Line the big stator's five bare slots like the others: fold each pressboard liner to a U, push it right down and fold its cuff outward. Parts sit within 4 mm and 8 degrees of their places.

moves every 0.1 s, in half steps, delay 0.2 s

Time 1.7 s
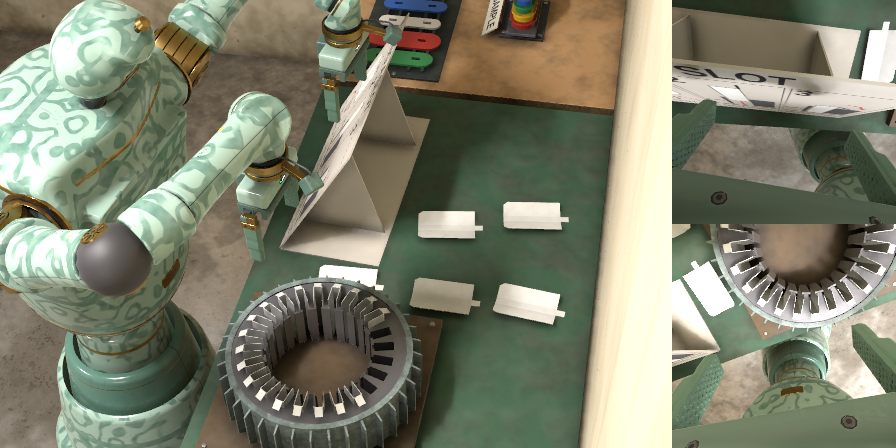C547 R463796524500600500459500409110e419745467 L490804610500600501460500408110e464756676

hold
R498492500 L498494500
R496478501e495480503 L496478501e500490502
R496462501500500498500e489462507 L496460501500500498500e500476502
R497450503e486450510 L496448501e498462500
R496444501e486450512 L496446501e498460499
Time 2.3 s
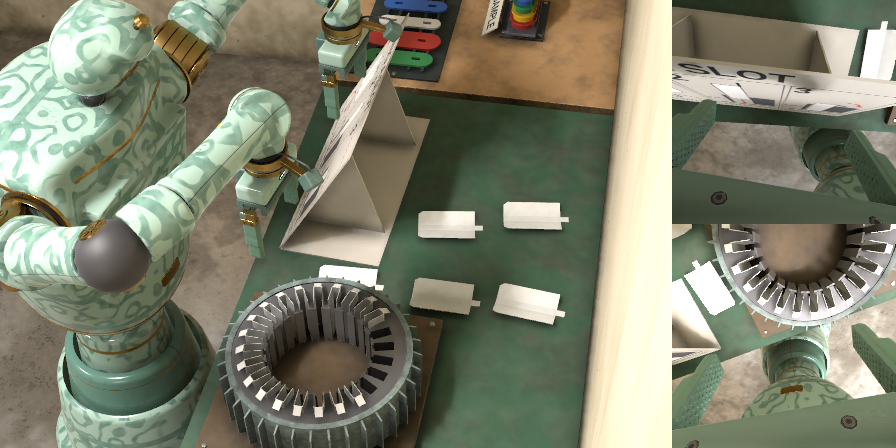C547 R463793524500600500459500409110e419743467 L490801610500600501460500408110e464756676

R500450500e488454511 L500452500e498462499
R502458500e490458509 L502456500e500464498
R500460500e492458508 L500460500e500466498
R500466500e493462506 L500466500e501468498
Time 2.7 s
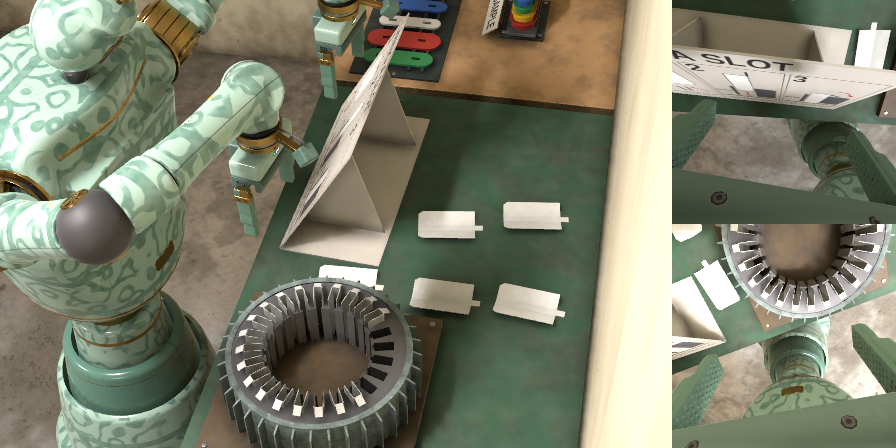C547 R462782524501600499459500409110e416732469 L490790610500600500460501408110e463747676

R500482500500500502500e497474503 L502482500500500502500e504480499
R501496498
hold
hold
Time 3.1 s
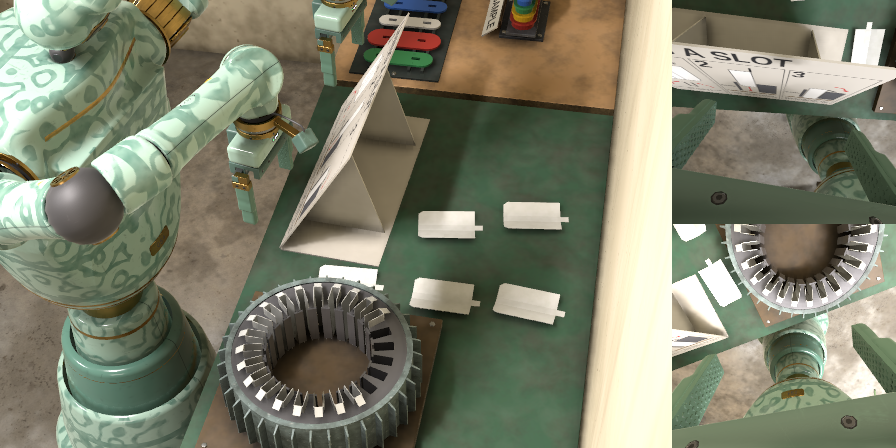C547 R462776524500600500459500409110e414725470 L490785610499600501460500408110e463741676

hold
hold
B501500500
B504500500
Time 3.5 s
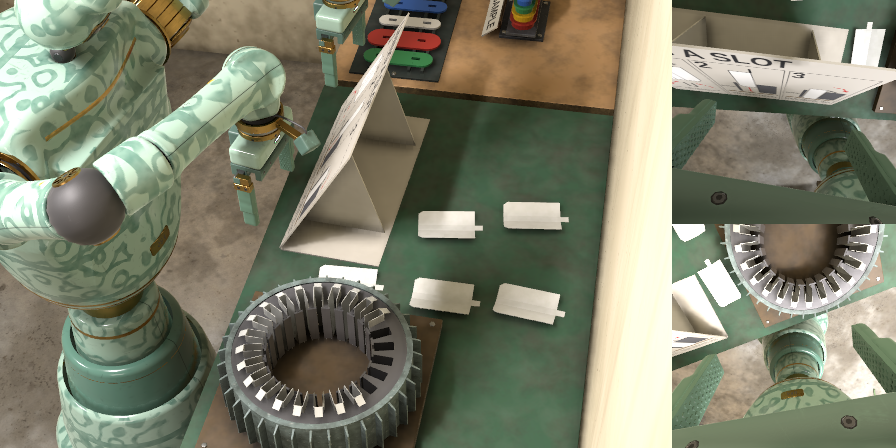C547 R462777524500600500459500409110e415725470 L490785610499600501460500408110e464741676

B508500501
B512501501
B515501501
B519501502
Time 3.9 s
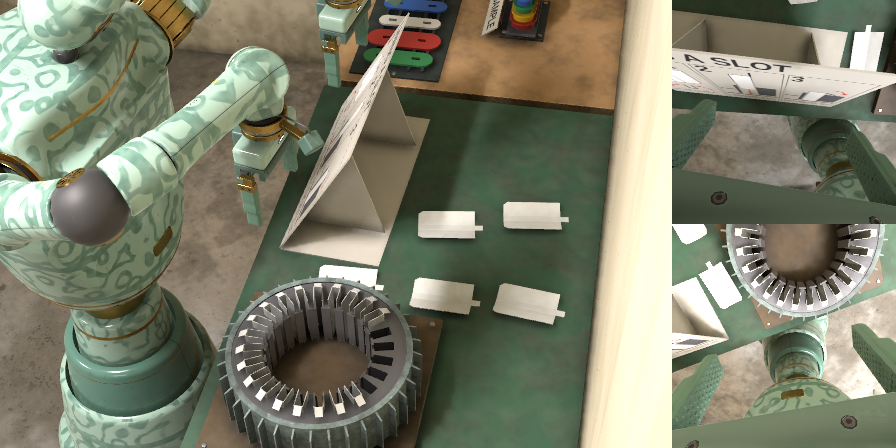C547 R465776523500600500460500409110e416725470 L492785609499600501460500408110e465741675

B522501502
B524501502
B525501502
B527501503
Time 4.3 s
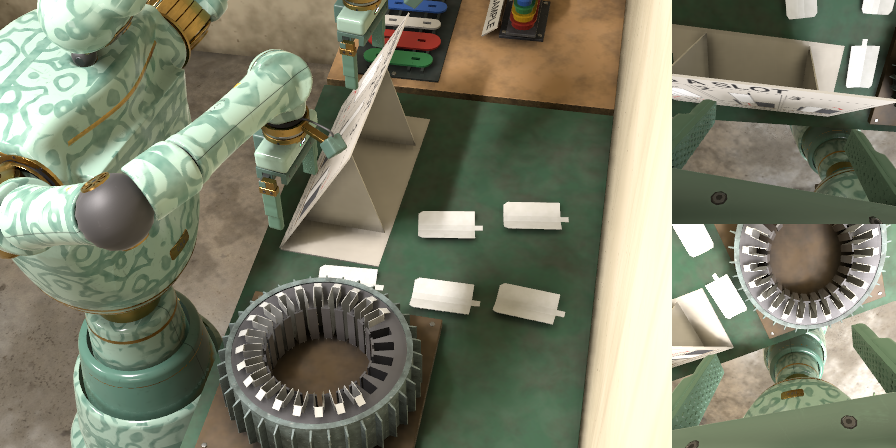C547 R471776521500600500460500408110e424725467 L499785607499600501460500408110e472741673

B527501503
B528501503
B527501502
B525501502
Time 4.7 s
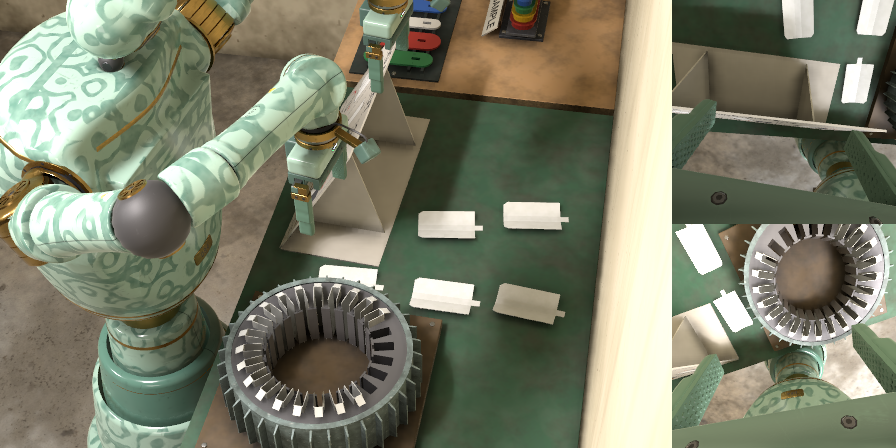C547 R484777517500600500461500408110e435725464 L511785604499600501461500408110e481741669

B522501502
B520501502
B517501501
B514501501
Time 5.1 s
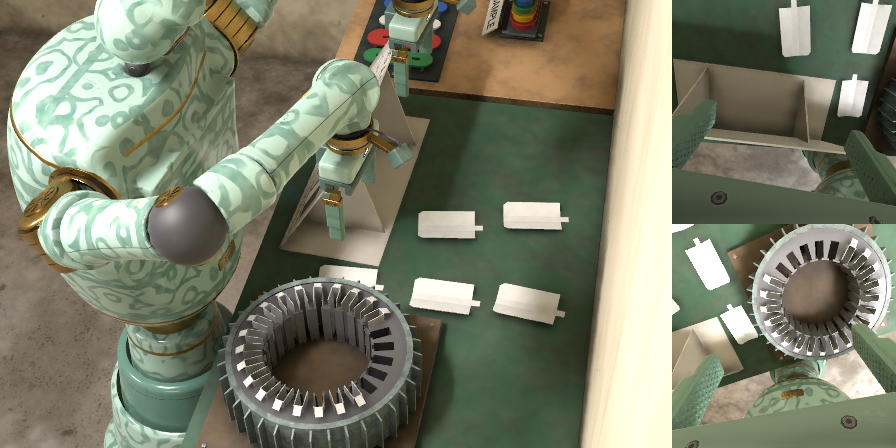C547 R494777514500600500461500408110e446725460 L520785601499600501462500408110e491741666

B510500501
B505500501
R496498501
hold
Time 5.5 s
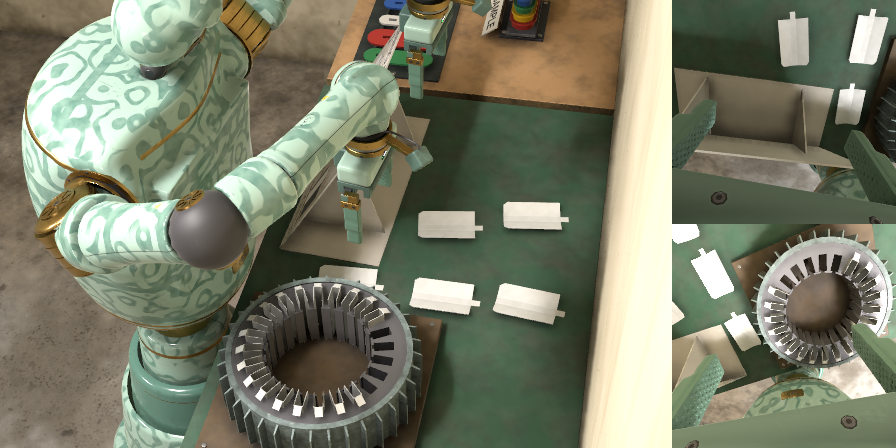C547 R499777513500600500462500408110e452725458 L525785599499600501462500407110e496741665

hold
hold
R500500500500500500460 L516524497500498500472
R498498500500500500460 L532550495500494500500
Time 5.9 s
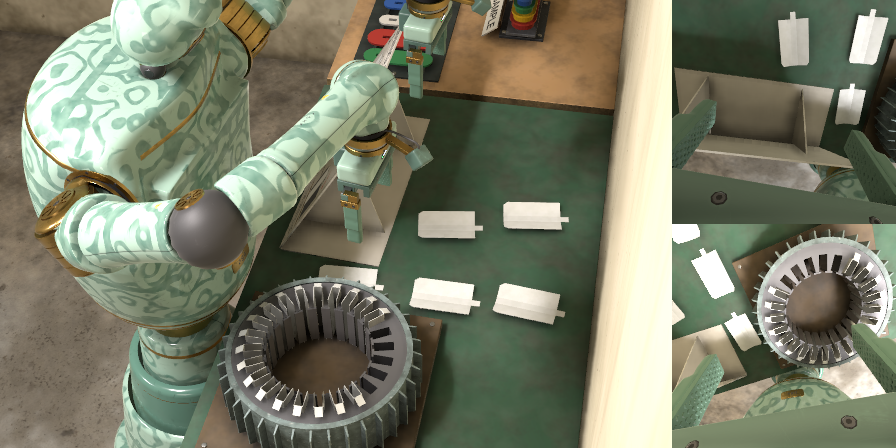C547 R499777513500600500462500408110e453725458 L525785599499600501462500407110e496741665

R500498500500500500460 L546574494500488500500
R500500500500500500460 L556586492500484498500
R500500500500500500461 L560590493500482498500
L560592495498482498500
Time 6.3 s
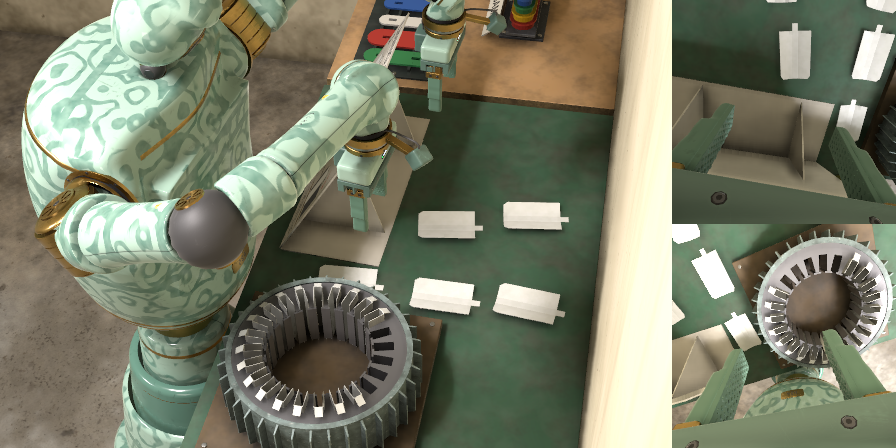C547 R499776513500600500462500408050e452725458 L532797598499600501468501405082e500744663

L558592495498480498500
L558592495500480498500
L562592494500484498500
L564590494499486496500
